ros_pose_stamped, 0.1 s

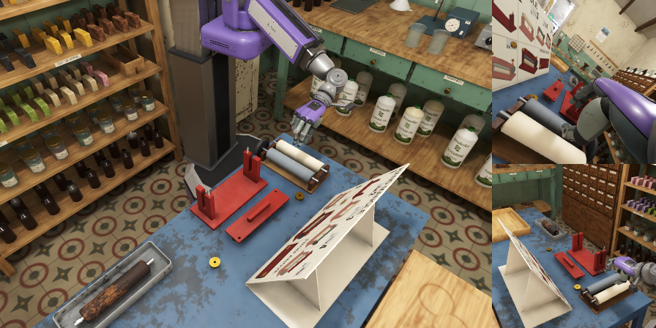R 475 -335 121, -7 -45 -89, -14 -88 46, 41, tips 15 19 122, 24 75 123, 6 75 123, -9 31 78, -18 32 70. Base. Camera 736 -1127 852, -35 60 -72, 85 53 2
pose: {position: {x: 0.4747, y: -0.3350, z: 0.1209}, orientation: {x: 0.969, y: -0.078, z: -0.018, w: 0.235}}
gripper: {position: 0.0412}
thumb: {thumb_x: 0.0151, thumb_y: 0.0192, thumb_z: 0.1216}
index: {index_x: 0.0236, index_y: 0.0752, index_z: 0.1232}
middle: {middle_x: 0.0059, middle_y: 0.0755, middle_z: 0.1230}
ring: {ring_x: -0.0091, ring_y: 0.0314, ring_z: 0.0784}
little: {little_x: -0.0184, little_y: 0.0322, little_z: 0.0702}
base: {forward: 0.0000, left: 0.0000, turn_left: 0.000}

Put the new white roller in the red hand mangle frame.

pose: {position: {x: 0.4750, y: -0.3350, z: 0.1208}, orientation: {x: 0.969, y: -0.078, z: -0.018, w: 0.234}}
gripper: {position: 0.0410}
thumb: {thumb_x: 0.0152, thumb_y: 0.0192, thumb_z: 0.1216}
index: {index_x: 0.0235, index_y: 0.0759, index_z: 0.1231}
ring: {ring_x: -0.0088, ring_y: 0.0310, ring_z: 0.0776}
little: {little_x: -0.0180, little_y: 0.0322, little_z: 0.0698}
base: {forward: -0.0007, left: 0.0280, turn_left: 0.000}
